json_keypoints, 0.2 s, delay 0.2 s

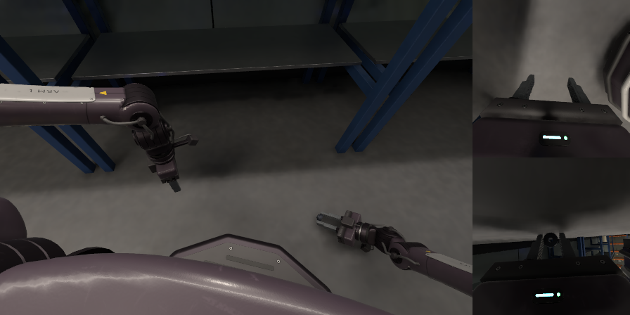R 443 -256 16, 34 80 -50, -92 39 0, 32. L 388 274 232, 0 0 -100, -85 -53 0, 68. Base. Camera 124 15 780, 57 13 -81, 21 -98 0
{"right": {"points": [402.9, -352.2, 75.9, 467.2, -266.2, 16.4, 419.3, -246.1, 16.4]}, "left": {"points": [388.2, 274.0, 352.2, 350.6, 250.6, 232.3, 424.9, 297.6, 232.1]}, "base": [0.0, 0.0, 0.000]}

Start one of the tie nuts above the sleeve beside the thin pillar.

{"right": {"points": [403.2, -352.0, 78.5, 460.7, -263.5, 18.2, 425.8, -248.9, 18.3]}, "left": {"points": [388.2, 274.2, 352.2, 350.6, 250.7, 232.3, 424.9, 297.7, 232.1]}, "base": [0.1, 0.1, 0.000]}
